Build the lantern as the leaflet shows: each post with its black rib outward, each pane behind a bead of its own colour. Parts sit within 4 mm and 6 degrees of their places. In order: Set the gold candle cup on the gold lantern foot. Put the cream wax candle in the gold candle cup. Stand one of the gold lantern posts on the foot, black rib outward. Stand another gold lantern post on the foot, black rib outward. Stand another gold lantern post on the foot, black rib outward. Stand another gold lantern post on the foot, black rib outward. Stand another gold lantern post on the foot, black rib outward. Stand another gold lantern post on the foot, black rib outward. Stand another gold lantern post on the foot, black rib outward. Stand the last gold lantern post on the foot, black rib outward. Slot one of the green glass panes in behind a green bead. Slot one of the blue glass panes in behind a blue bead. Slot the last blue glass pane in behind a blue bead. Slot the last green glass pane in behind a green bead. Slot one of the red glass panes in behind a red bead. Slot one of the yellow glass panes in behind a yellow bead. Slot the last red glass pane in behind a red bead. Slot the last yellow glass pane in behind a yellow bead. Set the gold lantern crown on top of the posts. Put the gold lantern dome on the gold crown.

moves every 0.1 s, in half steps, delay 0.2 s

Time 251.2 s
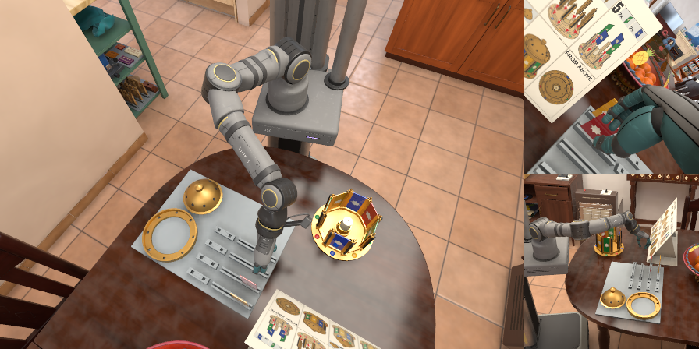C560 R494689286499600498455498411018t513524605i518555605m504555606e473629381

hold
R489508491
hold
hold
hold
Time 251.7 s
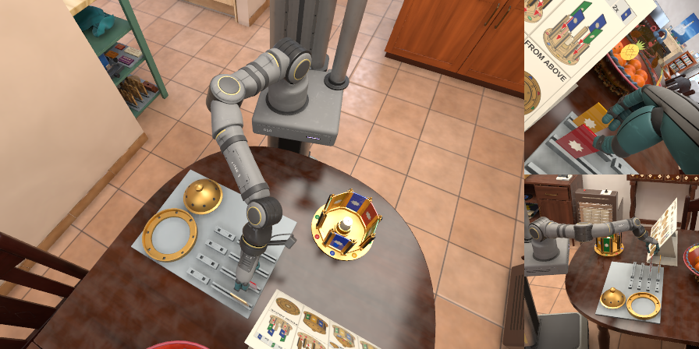C560 R487693279497600495452494413018t513524605i518555605m504555606e474632379

hold
Re508480498
Re518460495
Re528446492
Re534442492
Re532452492
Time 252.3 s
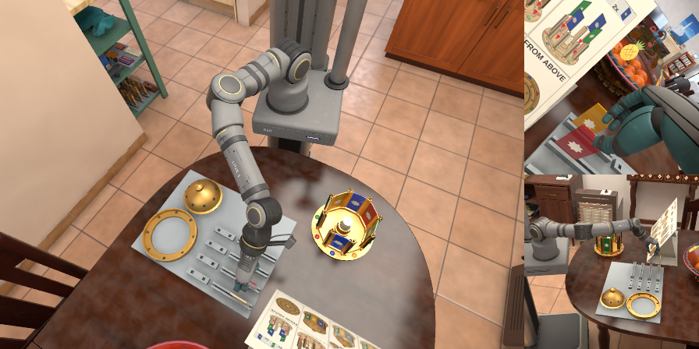C560 R487693279497600494452494413018t513524605i518555605m504555606e476627379

hold
hold
hold
hold
R498508500t500502500i500498500m500498500
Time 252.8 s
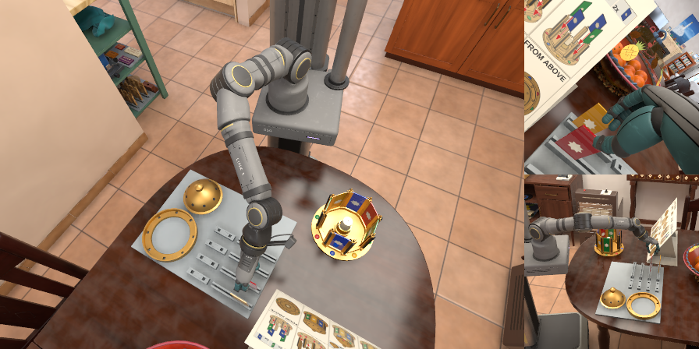C560 R487693279497600494452494413018t513524605i518555605m504555606e480621378

R498518500500500502500t500505499i500497499m500498499
R498532500t501512497i500493498m500496499
R498542502498500502500t500501500i500499500m500499500
R498546502
R500544502
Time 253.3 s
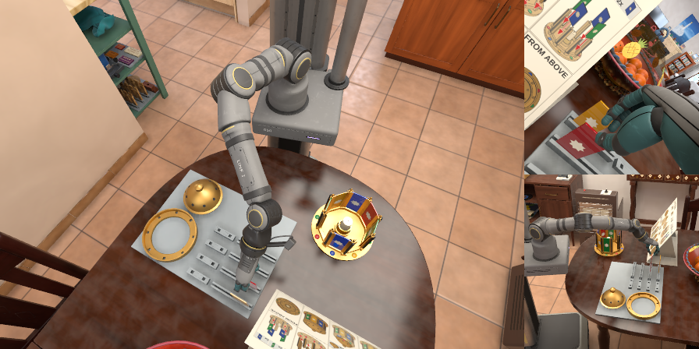C560 R486696279497600494452494413008t513531603i518550604m504552605e480622377

R500530500
hold
hold
hold
hold
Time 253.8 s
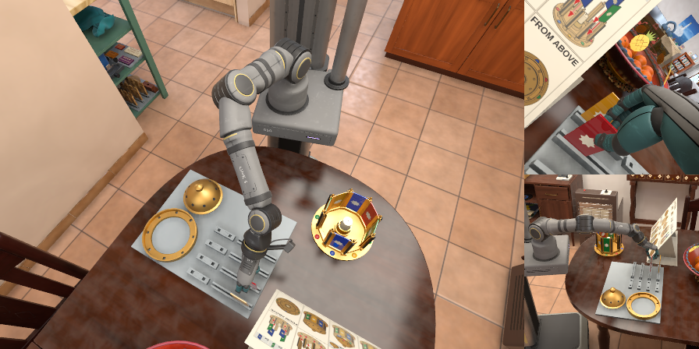C560 R486702279496600494452493413013t513527605i518552605m504552605e481625376

Rt500503500i500498500m500497500
Rt500505500i500495500m500495500
Rt500505500m500495500
Rt500505500i500495500m500495500
Rt500505500i500495500m500495500
Rt500505500i500495500m500495500
Rt500503499i500499499m500499499
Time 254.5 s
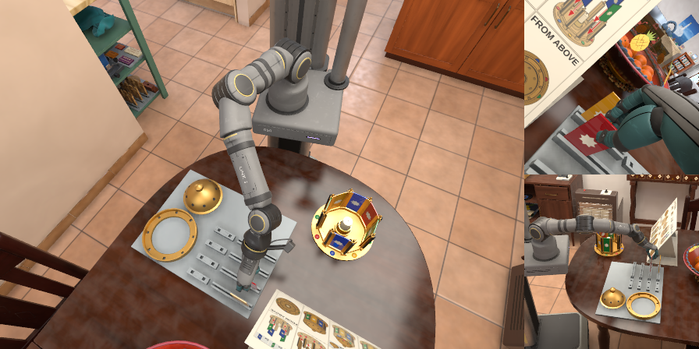C560 R486703279496600494452493413002t513532605i518547605m504546606e481625376

Rt501507497i499497498m500498498
R498498500t501508496
R498486500t500509497i500495498m500496498
R500472500t500508498
R500454502
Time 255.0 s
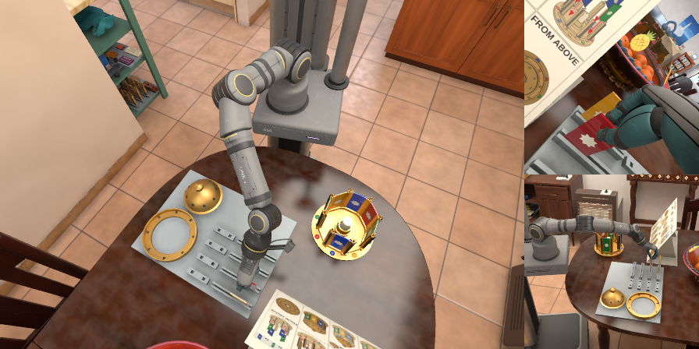C560 R486703279496600494452493413000t513534604i517545605m504545605e481625376

R502438502
R512416507500502500500e499460520
R525400515502504500500e505450522
R546392527502516502500e519440519
R564394538504528504500e537434512
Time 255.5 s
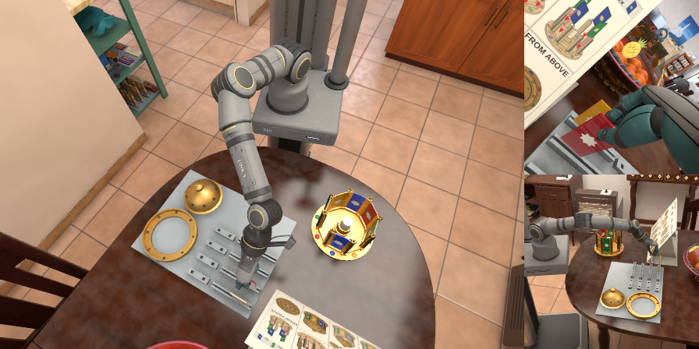C560 R487692280496600493451492413000t513534605i518545605m503545605e481619379

R583406549504538506500e552436503
R593418555506544508500e562446494
R599430558508548508500e567458488
R604438560508548508500e573470482
R608444562508550508500e575478480
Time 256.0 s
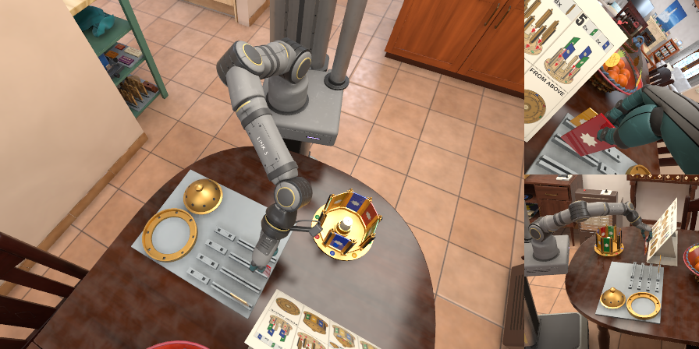C560 R500674288492600497435493424000t513534605i518545605m503545605e489607380

R610446564508550508500e579486477
R610448564508550506500e581494475
R610448566510548505500e583502475
R610452566510548503500e589502479
R610460566510544503500e597498486
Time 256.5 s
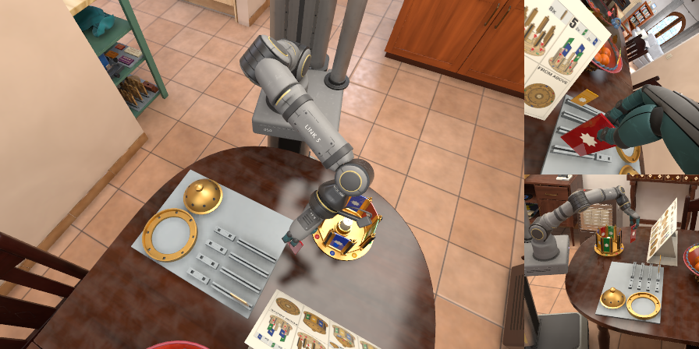C560 R521663300489599505415493449000t513534605i518545605m503545605e504604376

R602484562508534504500e594492497
R589512555506522502500e580492501
R562534539
R535544524502506500500
R515536511
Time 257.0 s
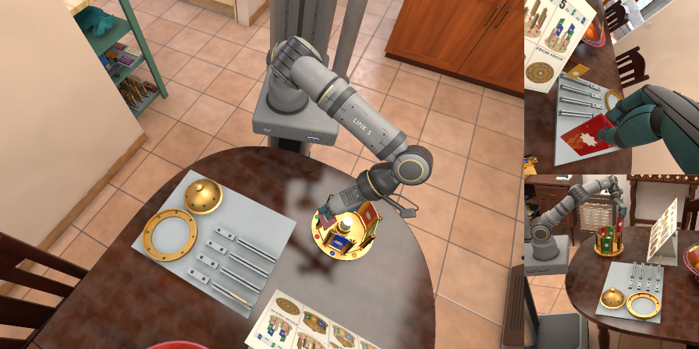C560 R541659312489599513405493470000t513534605i518545605m503545605e520603375

R504522504
hold
hold
hold
hold
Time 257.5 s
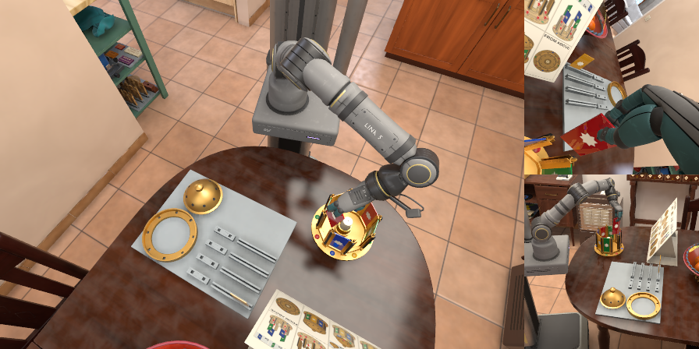C560 R544665314489598514404493472000t513534605i518545605m503545605e521604374

hold
hold
R496498500t501508497m500497499
hold
hold
hold
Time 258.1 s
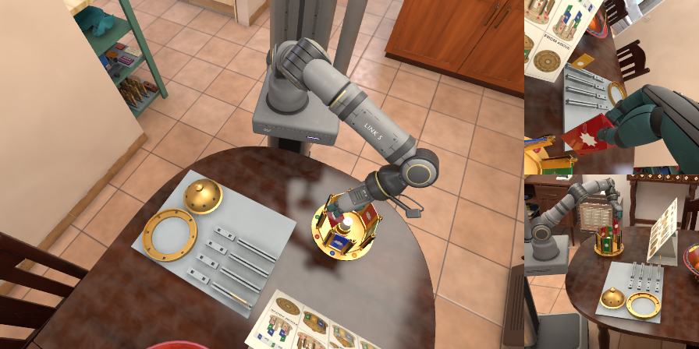C560 R544665314489598514404493472000t513534605i518545605m503545606e521604374

R498504502500498500500
R500510502502496498500
R500514502
R500516500504494498500
R500516500504494498500
R500516500504494498500
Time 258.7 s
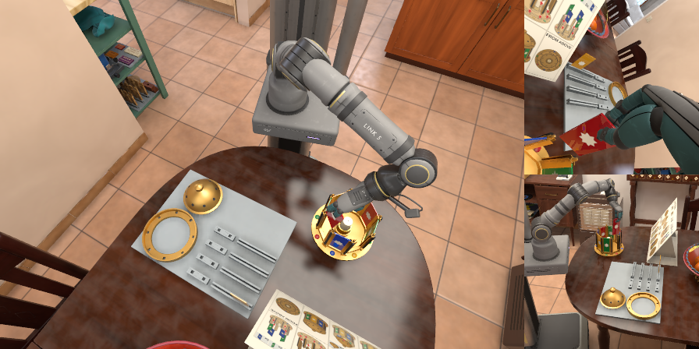C560 R544666314489598514405494470000t513534605i518545605m503545606e521605374

hold
R498506502
hold
hold
hold
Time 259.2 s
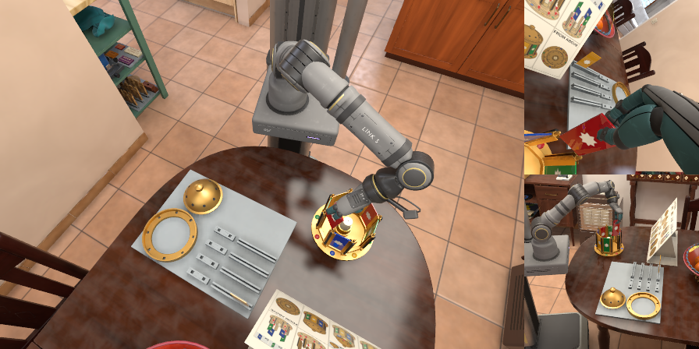C560 R544669314490598516406496467000t513534605i518545605m503545606e520605373

R498504500
R500508498
R500508496
R500506494
R500504494
R500504496
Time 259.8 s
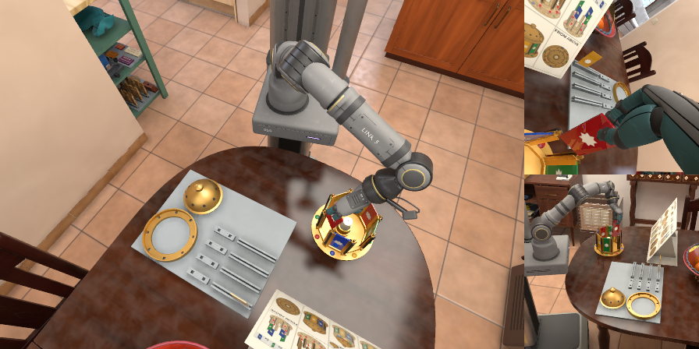C560 R545670314490598516406496467000t513534605i518545605m503545606e521606373

R500504496
R500506498
R498510500
R498514502i499495499m500496498
hold
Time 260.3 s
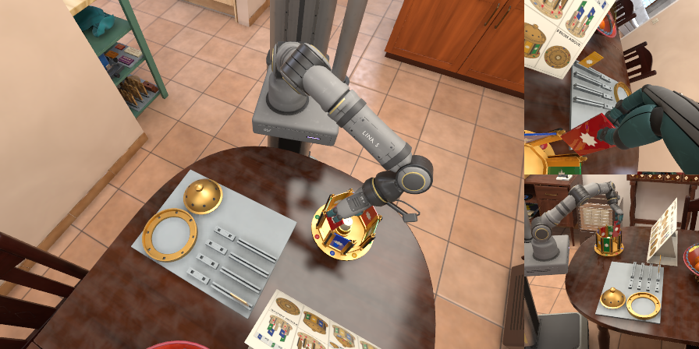C560 R545671313490598516406496467000t513534605i518545605m503545606e521607372

hold
hold
R498500500
hold
hold
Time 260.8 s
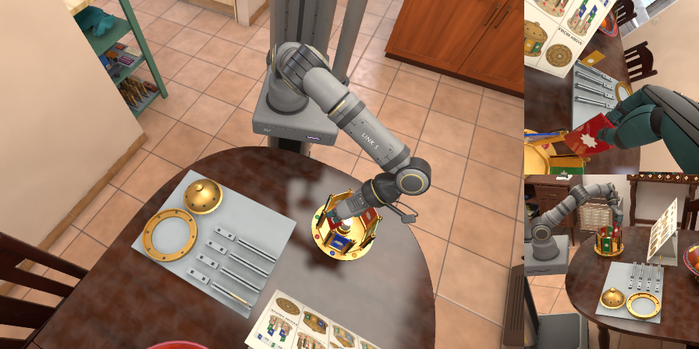C560 R545673313490598516406496467000t513533605i518545606m503545605e521607372

R498490500
R498480500
R498470500
R498468500
R498476500
hold
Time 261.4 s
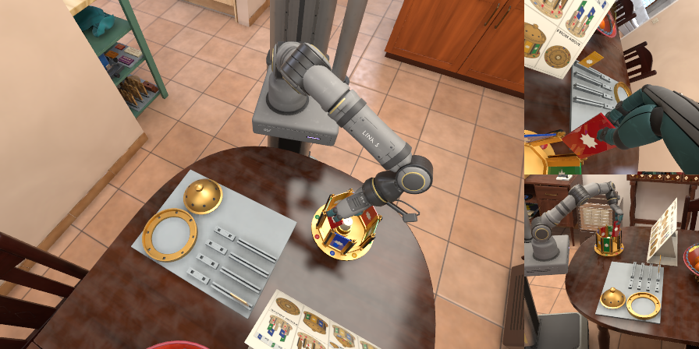C560 R545669313490598516406496467000t513533605i518545606m503545605e521606373

hold
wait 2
R496500504496498500500
R496500506494496498500
R494502508490494499500
R496502508490494499500
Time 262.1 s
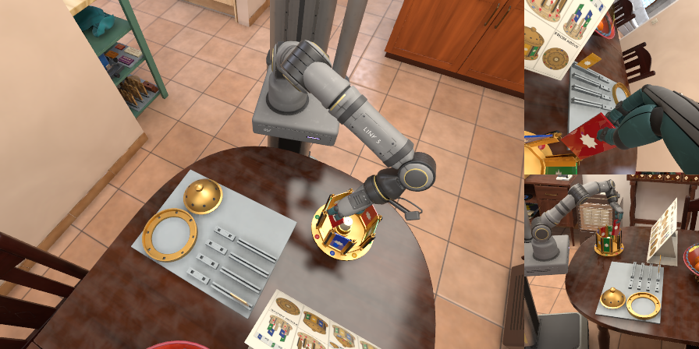C560 R545668313490598515406495467000t513533605i518545606m503545605e521605374

R496502506
hold
R498498500500498500500
hold
R498498500
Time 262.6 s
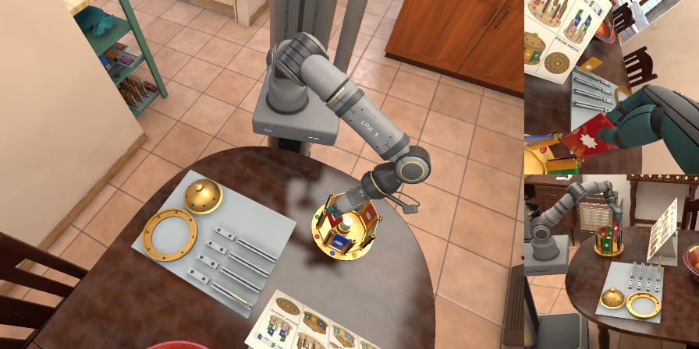C560 R544668314490599510407494464000t513533605i518545606m503545605e519602375

Rt499508497m501497499
R498500500
R498504500
R498510498
R498510496
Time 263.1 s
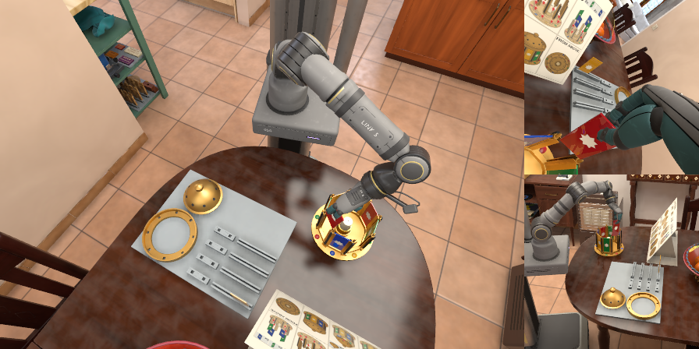C560 R544668314490599510407494464000t512533605i518545606m504545606e520602375

R500508494
R500504494
R500504494
R500506496
R498510498
